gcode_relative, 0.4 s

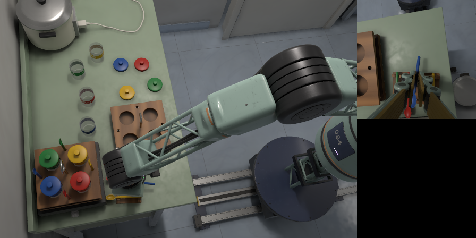R 912 14 65, -15 -9 -98, 25 96 -12, 6. Camera 966 273 1267, -18 -36 -92, -97 20 12

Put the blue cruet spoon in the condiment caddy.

G91 G1 X-9.9 Y-29.2 Z18.7 A6.2 B-13.3 C-8.2 S4.3
